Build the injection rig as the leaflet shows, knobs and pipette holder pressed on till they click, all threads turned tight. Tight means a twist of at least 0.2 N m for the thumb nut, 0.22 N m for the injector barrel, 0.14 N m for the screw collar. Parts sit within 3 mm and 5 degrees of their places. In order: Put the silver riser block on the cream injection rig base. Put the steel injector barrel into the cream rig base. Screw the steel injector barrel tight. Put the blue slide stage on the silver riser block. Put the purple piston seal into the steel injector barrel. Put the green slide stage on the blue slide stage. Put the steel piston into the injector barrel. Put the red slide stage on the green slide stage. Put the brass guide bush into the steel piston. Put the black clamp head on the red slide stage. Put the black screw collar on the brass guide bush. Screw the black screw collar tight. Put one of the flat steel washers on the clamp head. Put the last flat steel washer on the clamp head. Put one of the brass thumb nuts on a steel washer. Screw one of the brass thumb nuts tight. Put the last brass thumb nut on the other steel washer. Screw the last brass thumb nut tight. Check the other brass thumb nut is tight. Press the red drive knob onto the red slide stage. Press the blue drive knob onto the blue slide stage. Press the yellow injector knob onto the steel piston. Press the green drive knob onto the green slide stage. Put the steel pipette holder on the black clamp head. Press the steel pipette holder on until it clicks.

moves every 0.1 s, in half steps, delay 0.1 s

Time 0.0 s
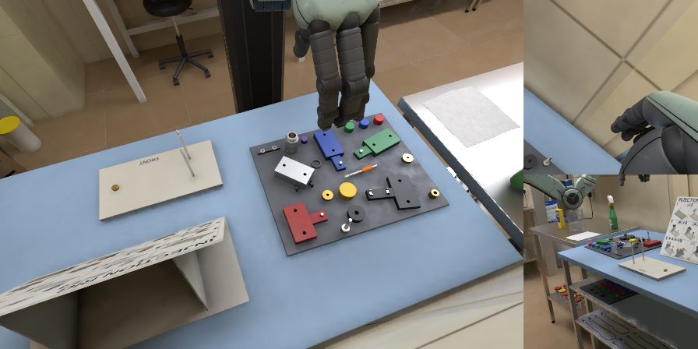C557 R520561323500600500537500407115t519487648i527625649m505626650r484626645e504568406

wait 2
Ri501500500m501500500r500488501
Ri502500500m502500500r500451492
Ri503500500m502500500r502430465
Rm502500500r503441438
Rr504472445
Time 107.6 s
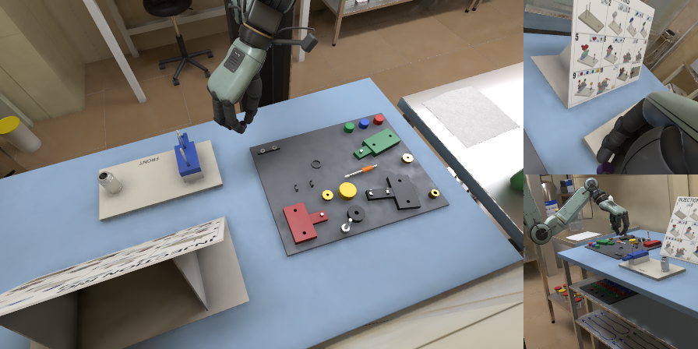C557 R481614354501600500425501434009t520541648i530570650m508569649r486552567e488600450

R403476471
R403478469
R403480469
R403484471
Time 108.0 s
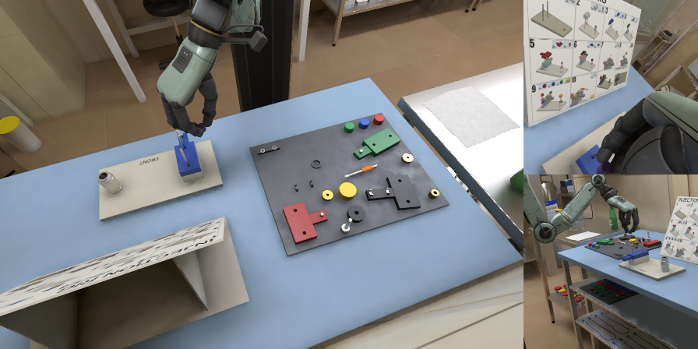C557 R459609347501600500425501434009t520541648i530570650m508569649r486552567e483598443

R402488472
R401494470
R401496470
R401502470
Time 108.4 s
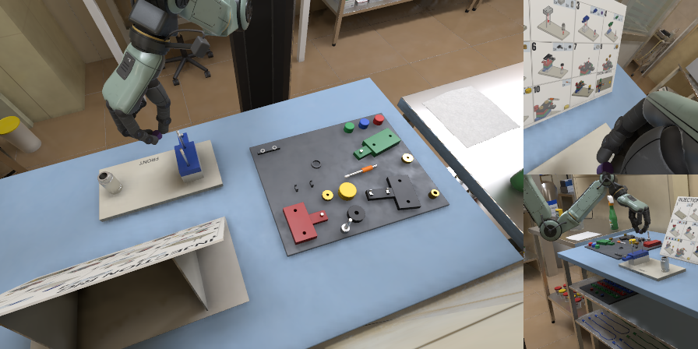C557 R437607341501600500425501434009t520541648i530570650m508569649r486552567e475595434

R401508470
R405518470
R408528471t500509498
R420542475
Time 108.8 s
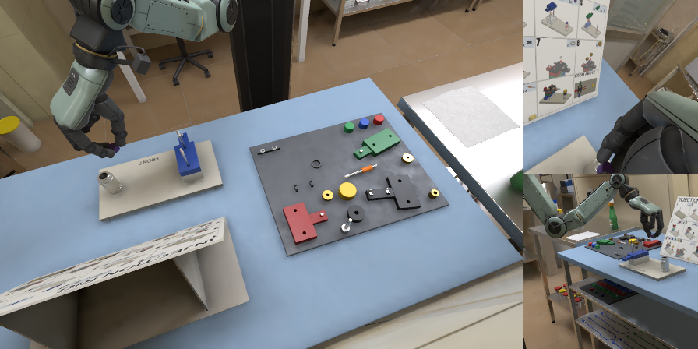C557 R415611334501600501425501434009t520541648i530570650m508568649r486552567e466591428

R438552480
R460556486
R482552492
R495540498
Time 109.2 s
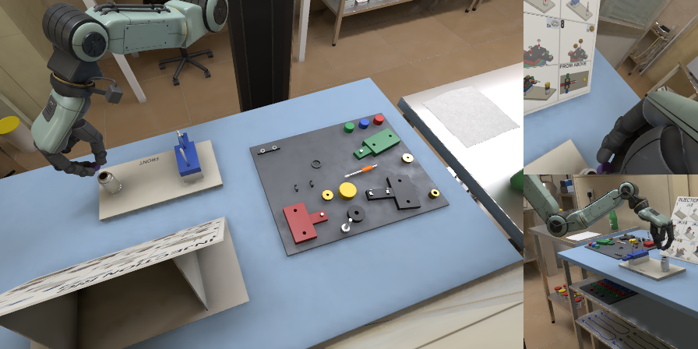C557 R404622331501600501425501434009t520541649i530570650m508568649r486552567e462590427

R502520499
hold
hold
hold
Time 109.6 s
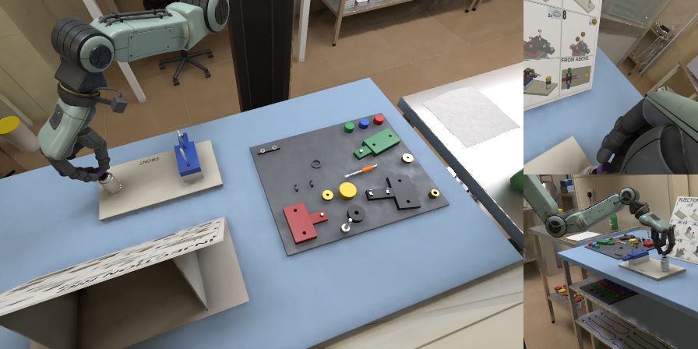C557 R404625331500600500425500434009t520541649i530569650m508568649r486552567e462590428

R500508500
R501516502
R501518502
R500512500
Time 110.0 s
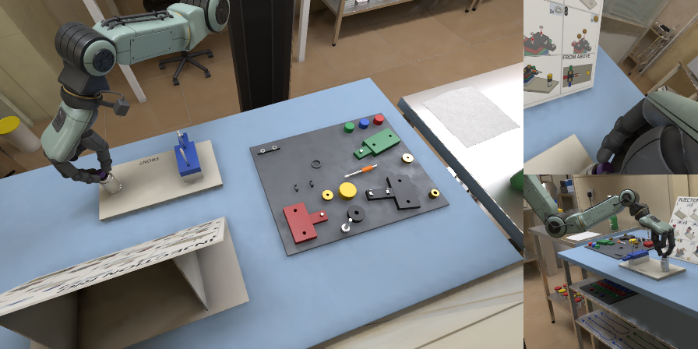C557 R404627331500600500425500434009t520541649i530569650m508568649r486552567e463590429

R500506500
hold
hold
Rt500505499i500498500m500498500
R500502500t500501500i500500501m500500501
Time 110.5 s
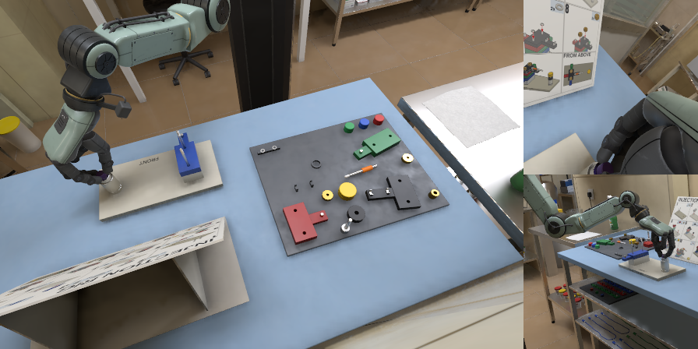C557 R404628331500600500425500434009t520541649i530569649m508568649r486552567e463591429

Rt500499500i500501500m500501500
hold
Rt500499499i500501499m500502499
Ri500502499m500503500
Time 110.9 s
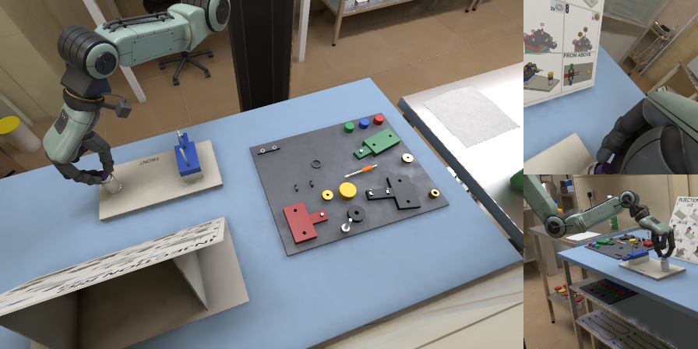C557 R404628331500600500425500434012t520539649i531570650m508569649r486552567e463591429

Rt500496500i500505500m500507501r500500501
Rt500494500i500507500m500511501r500498505
Rt500496501i500505501m500512502r500497508
Rt500499500m500507501r500497508
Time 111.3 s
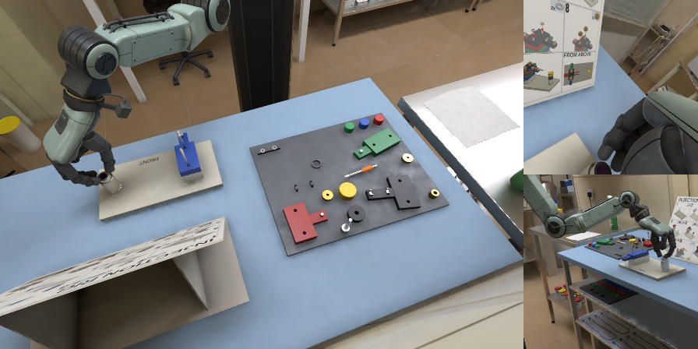C557 R404628331500600500425500434023t519534649i531576649m508577649r486550570e463591429

R500498500m501500500r500499506
Rm500497500r500500504
R500496500m500497500r500500503
hold
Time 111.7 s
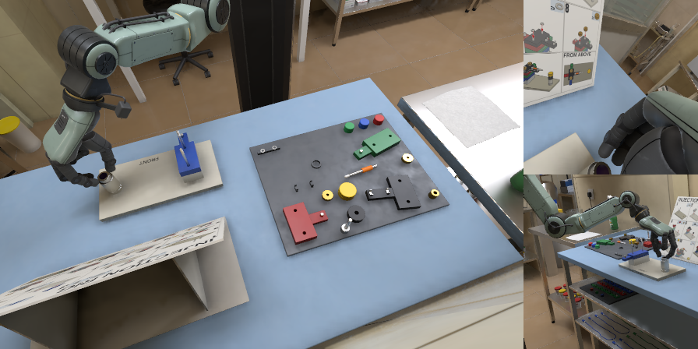C557 R404628331500600500425500434025t520534649i531578650m508579650r486548578e463591429

Ri500501500
hold
hold
R504478500500496500500t500496500i500503500m500503500
R512454502500492500500t500493500i500507500m500507500
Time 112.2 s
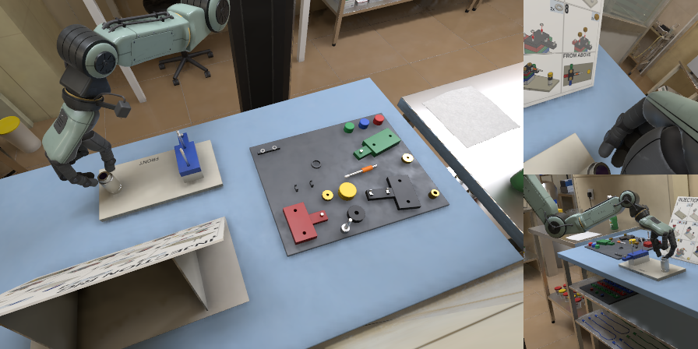C557 R405626331500600500425500433026t520534649i531579650m508579650r486548580e463590429

R533442506500486500500t500490500i500510500m500510500
R557440511500482500500t500489500i500511500m500511500
R577448513502480499500t500489500i500511500m500511500
R591460516502478499500t500490500i500509500m500509500
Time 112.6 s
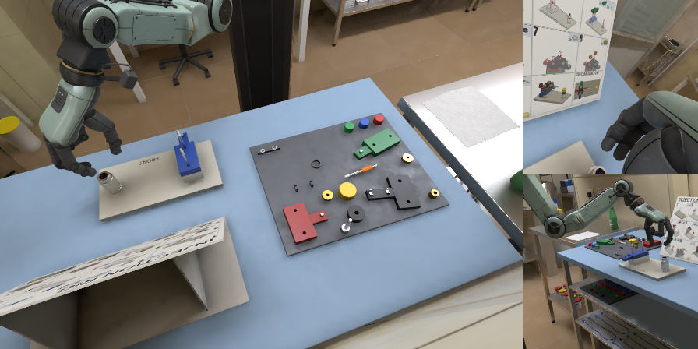C557 R416613333500600500434499425052t519521649i531592650m508592650r486548580e466592430

R598472516502476499500m500506500
R600480517501476497500
R601486519501478497500
R603490518501478497500
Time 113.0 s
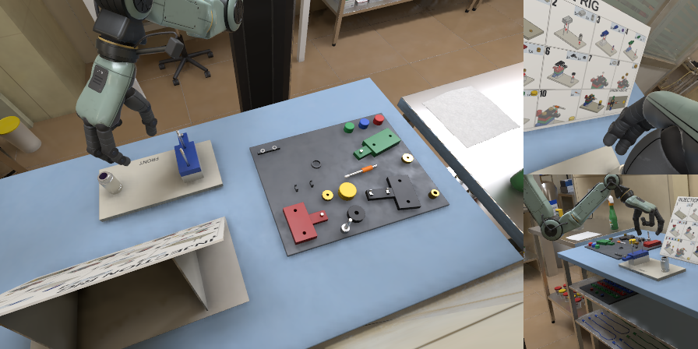C557 R438608337499600499448499414063t519515649i531597650m508598650r486548580e473595436

R605494517501476497500
R603498518502476499500
R603500518502478499500
R603502518501478497500
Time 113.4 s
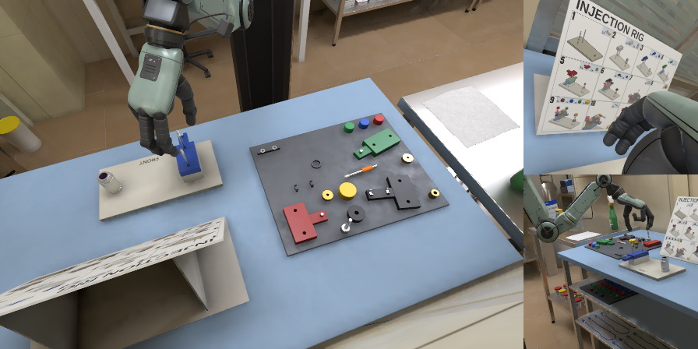C557 R461607341499600500464499407064t519515649i531597650m508598650r486548580e480598442

R603504518501476497500
R603506518501476497500
R603508518501478497500
R603510518501478497500
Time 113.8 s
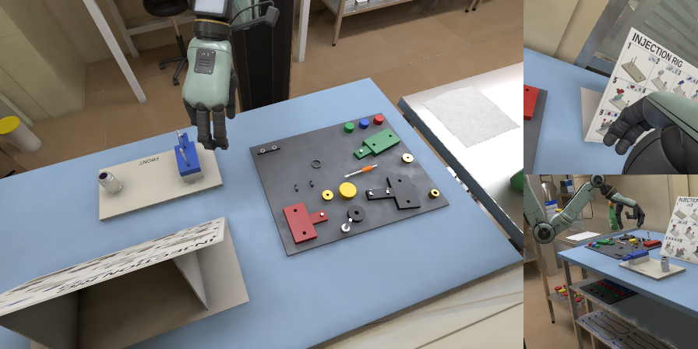C557 R484608345499600500481500402064t519515649i531597650m508598650r486548580e485599447

R603510518499476498500
R603510518499476498500
R603512518501478497500
R600514517502478499500
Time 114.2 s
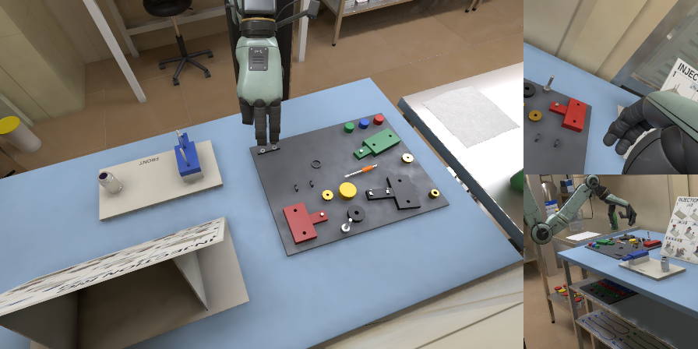C557 R507610349500600500499500400064t519515649i531597650m508598650r486548580e488600450

R600516517502478499500
R601516519501478497500
R600516517499476498500
R600520517499476498500
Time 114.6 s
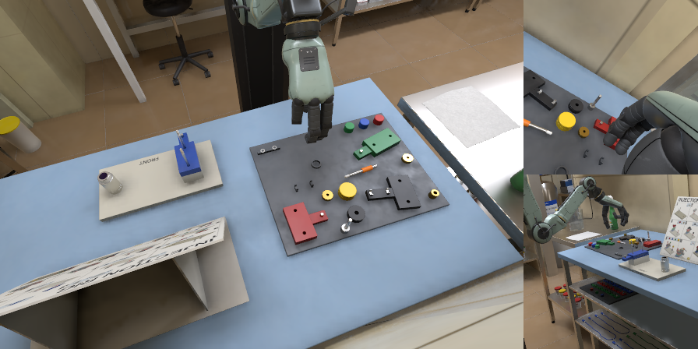C557 R529614353499600500516500401064t519515649i531597650m508598650r486548580e492600451

R600522517501478497500
R600522517501478497500
R598526518499478498500
R596528516499478498500
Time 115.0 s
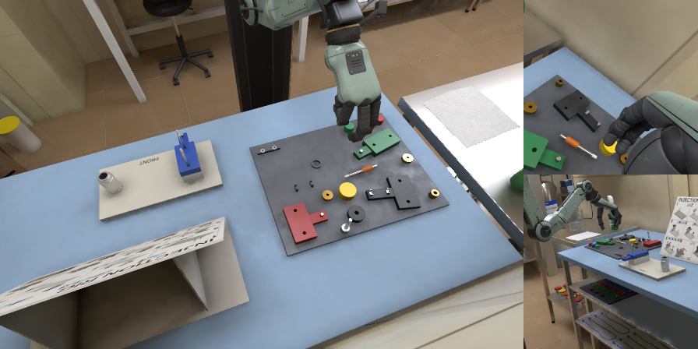C557 R552619357499600500533501406064t519515649i531597650m508598650r486548580e497599450

R590530514499478498500
R582534514499480498500
R563538511501484497500
R544536506500488496500
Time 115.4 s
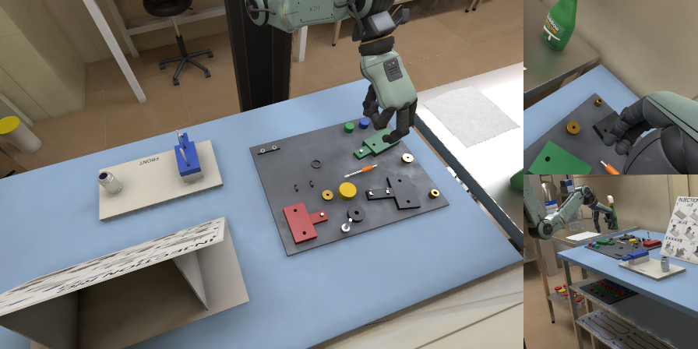C557 R570627361499600500547501412064t519515649i531597650m508598650r486548580e502598448

R520522502498492496500
hold
hold
hold
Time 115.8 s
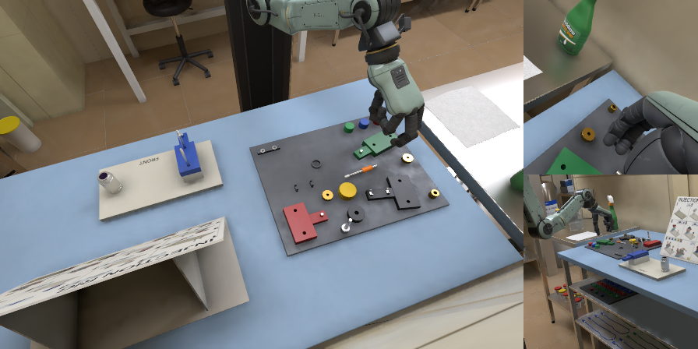C557 R572629361500600500550500413064t519515649i531597650m508598650r486548580e502598449

R499526498
R499550498
R498554501
R498548501
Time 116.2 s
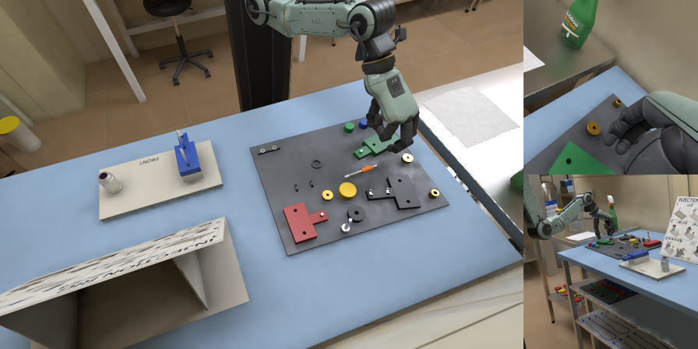C557 R572638361500600500550500413064t519515649i531597650m508598650r486548580e500599450

R498540501
R500530500
R500516500
hold
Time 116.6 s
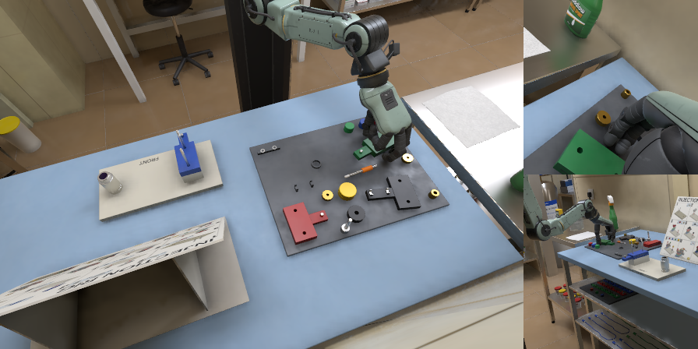C557 R572645361500600500550500413064t519515649i531597650m508598650r486548580e500599451

hold
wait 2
Rt500506500i500496500m500496500
Rt500507500i500495500m500495500
Ri500495500m500495500
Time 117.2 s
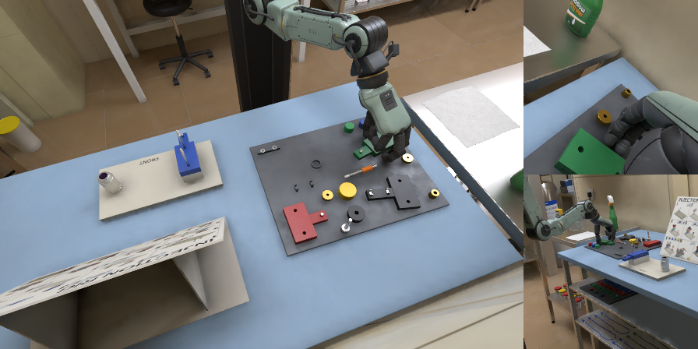C557 R572644361500600500550500413056t519519649i531594650m508595650r486548580e499599451

Rt500504500i500495500m500495500
Rt500503500i500495500m500495500
Rt500503500i500494500m500495500
Rt500499500i500494500m500495500
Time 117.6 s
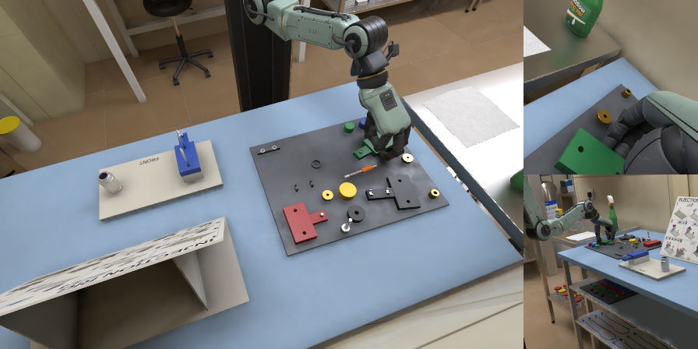C557 R572644361500600500550500413048t519522649i531588650m508589650r486548580e499599451

Rt500503499i500498499m500498499
Rt501511498i500496499m500496498r500501498
Rt501519497i499494499m500494498r500500496
Rt501519497i499492499m500493498
Rt501519497i499491498m500492498r500500497
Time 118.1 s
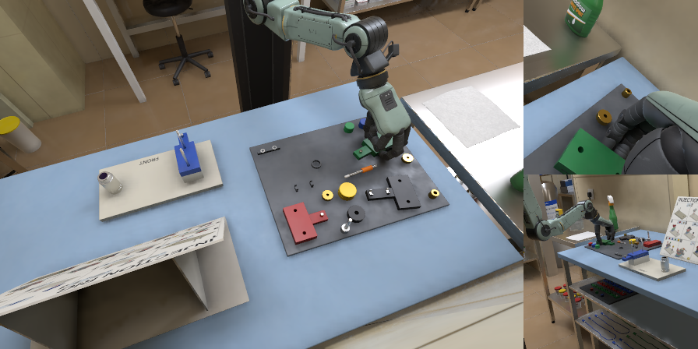C557 R572645361500600500550500413045t519523648i531588650m508588650r486549577e499599451

Ri499490498m500491498r500500497
Rr500500497
Rr500501497
R500490500500498500500r500501497
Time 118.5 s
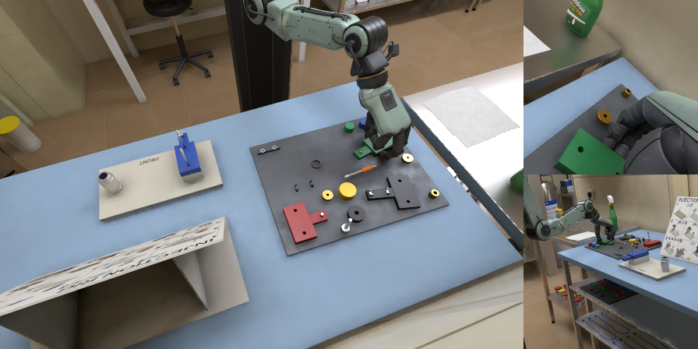C557 R572645361500600500550500413045t519524649i531587650m508588650r486549573e499599451

R500474500500490500500
R500460500500480500500r500501497
R497456499500472500500
R497460499500466500500
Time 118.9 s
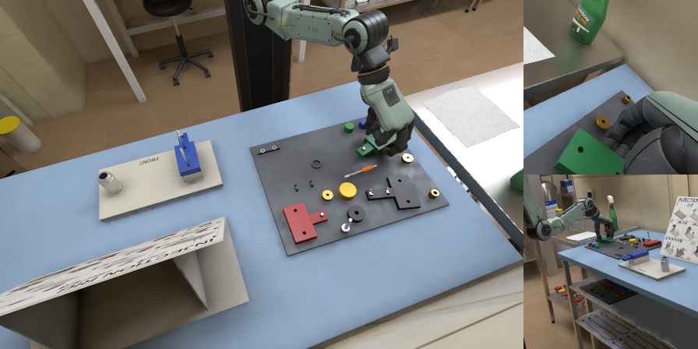C557 R572638361500600500559500419045t519524649i531587650m508588650r486550570e500599450

R497462499500466500500t502518496r500501498
R497462499500466500500
R499460498500466500500
R497460499502466499500
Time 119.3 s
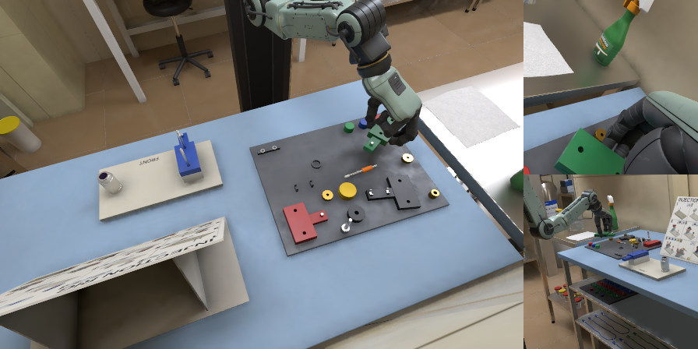C557 R572630361500600499578499438045t520524648i531587650m508588650r486551567e500597445

R497460499502464499500
R497462499501464502500
R495462498501466502500
R496462500502466499500
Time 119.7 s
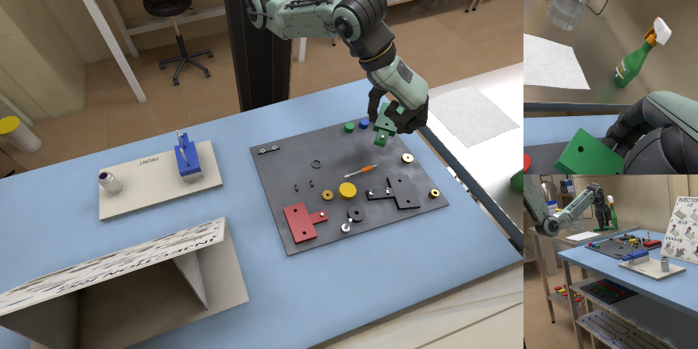C557 R571622360500600499592500462045t520524648i531587650m508588650r486551567e502595437

R495462498502466499500
R495472498503466501500
R492490497503466501500
R492510497502466499500
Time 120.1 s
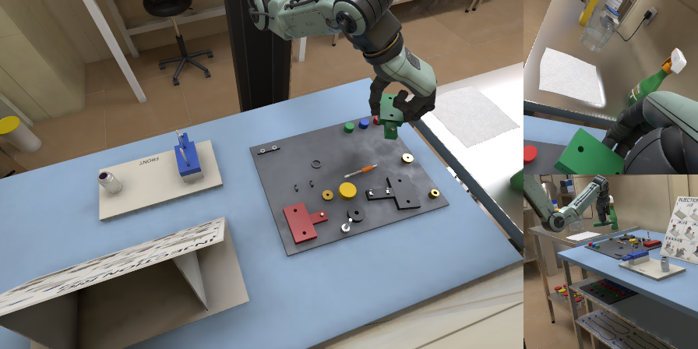C557 R570615360500600500599500488045t520524648i531587650m508588650r486551567e504591429

R495524498500466500500
R496534500500466500500
R498536501500466500500
R498536501500466500500
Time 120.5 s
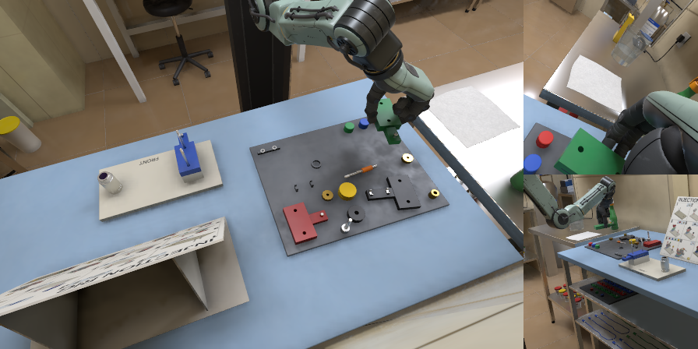C557 R569621360500600500599500515045t520524648i531587650m508588650r486551567e505589425

R500534500500466500500
R500534500500466500500
R498536501500466500500
R498536501500466500500
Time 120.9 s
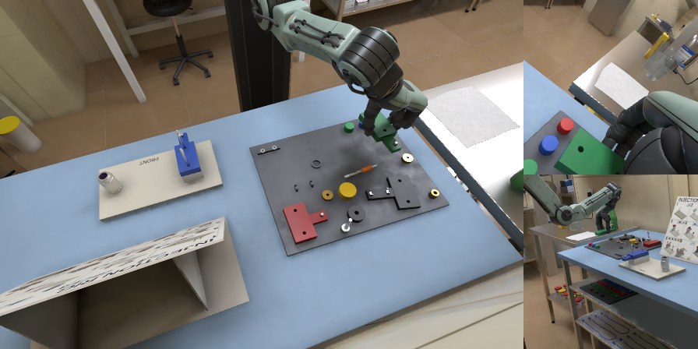C557 R569630360501600500591500541045t520524648i531587650m508588650r486551567e508585419

R500534500500466500500
R500534500501466502500
R500536500501466502500
R500526500500474500500
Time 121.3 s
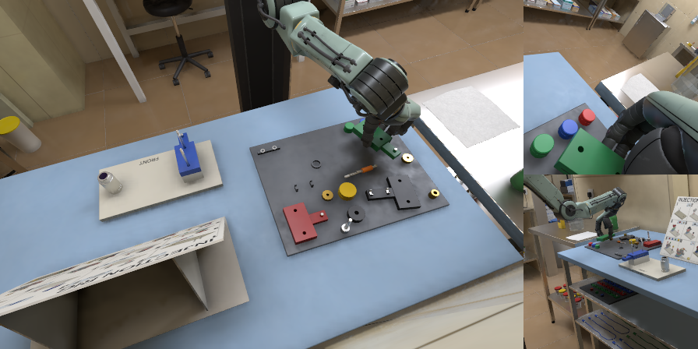C557 R568638360500600500577500564045t520524648i531587650m508588650r486551567e512579413

R500510500500488500500
hold
R498496501
hold
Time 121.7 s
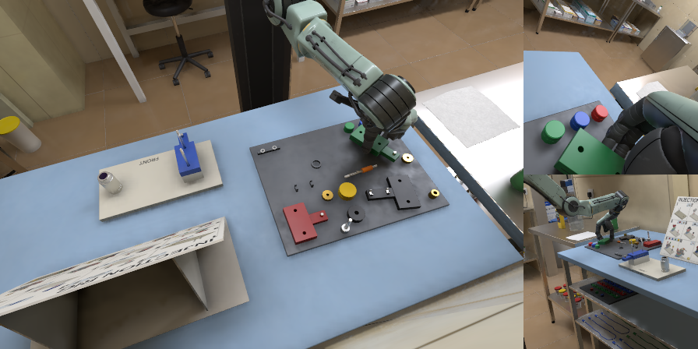C557 R569641360500600501571500570045t520524648i531587650m508588650r486551567e513578411

hold
R500510500
R500520500
R500518500
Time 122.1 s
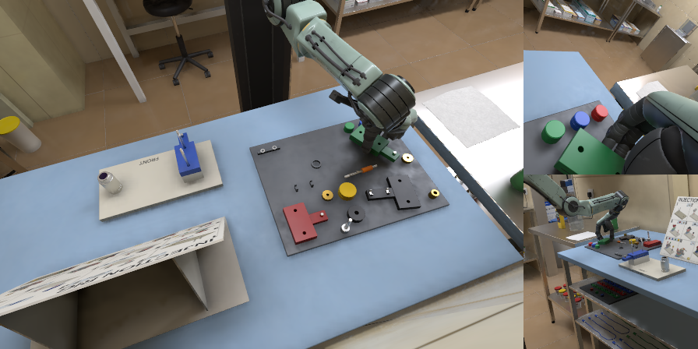C557 R568643360500600501571500570045t520524648i531587650m508588650r486551567e513578411

R500512500
hold
hold
R500502500
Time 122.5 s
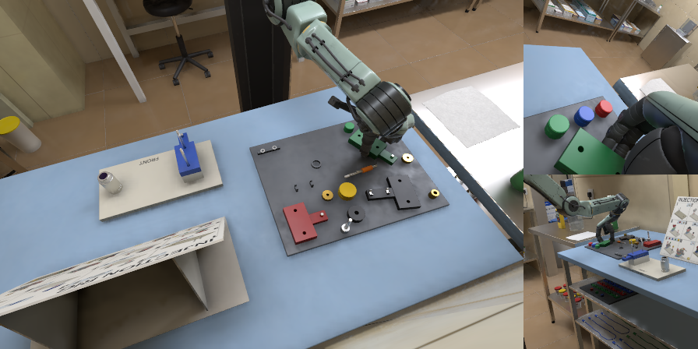C557 R568645360500600500571500570046t520523649i531588650m508588650r486551567e513578411

hold
Rt501514498i499493499m499493498
Rt500505500i500498500m500498500
Rt500499500i500501500m500501500
hold
Rt500499500i500501500m500501500
Ri500501500m500501500
Rt500497500i500503500m500503500
Rt500494500i500506500m500507500r500499504
Rt500494500i500505500m500506500r500497507
Rt500494500m500505500r500498509
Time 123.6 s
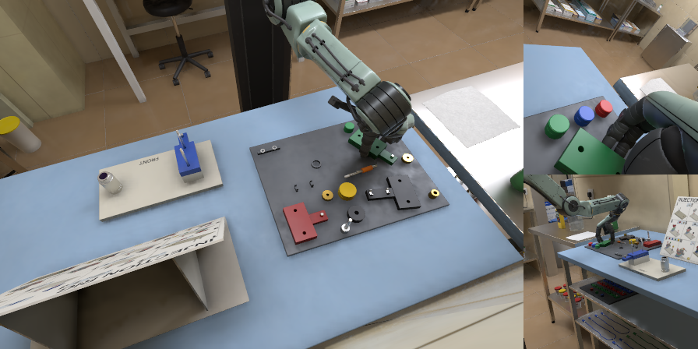C557 R569645360500600500571500570055t520519648i531593650m508593650r486550569e513578411

Rr500499507
R500500500t500497500r500500505
R500498500r500500503
Rt500499500
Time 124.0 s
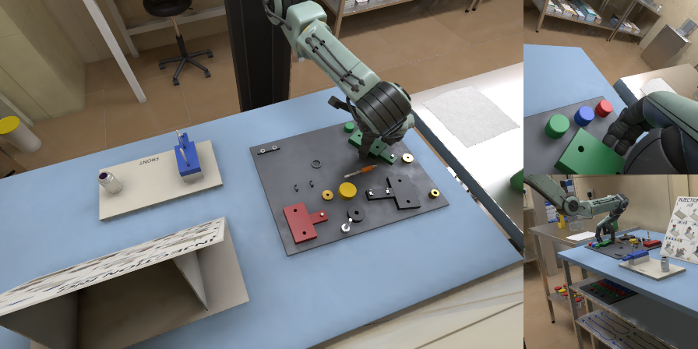C557 R568645360500600501571500570062t519514648i531595650m508596650r486549579e513578411

Rt500502500m500499500
Rt500503500
hold
R500496500t500499500i500503500m500502500
R500480500500502500500
R498464501500506500500
R498468501500518500500
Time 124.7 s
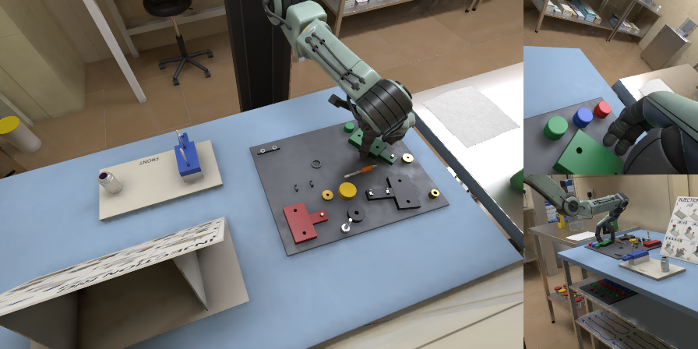C557 R569641360500600500572500569063t519515648i531597650m508597650r486549579e512579412

R499482503500530500500
R500488500500536500500
R500490500500536500500
R500488500500536500500
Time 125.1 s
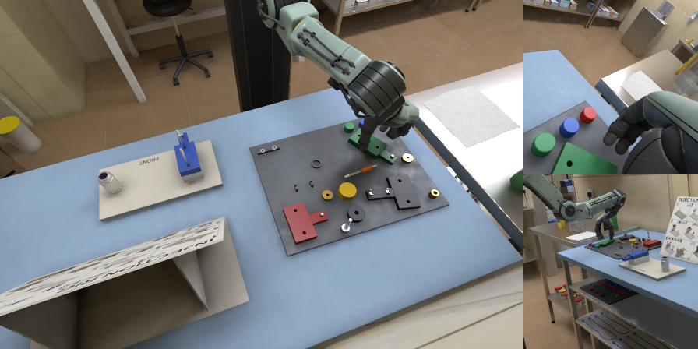C557 R568637360500600500586500551064t519515648i531598650m508598650r486549579e508584418

R500488500500536500500
R500488500500536500500
R500488500500536500500
R500488500499536498500
